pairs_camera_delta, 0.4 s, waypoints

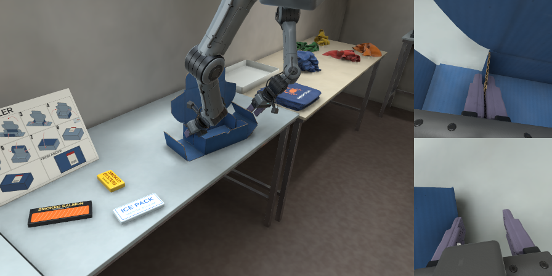R 218 -120 1711, -49 57 66, 76 -10 64, 61. L -80 -20 1542, -46 34 82, 78 -29 56, 6. Base. Camera 818, 5 -86 -51

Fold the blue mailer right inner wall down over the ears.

R: position x=-42 y=-9 z=-50 rotation rx=-4.8 ry=-3.5 rz=+5.2 grip=+1 | L: position x=+2 y=+2 z=+2 rotation rx=+1.7 ry=-0.5 rz=+1.3 grip=-6 | base forward=+0 left=+0 turn_left=+0.0
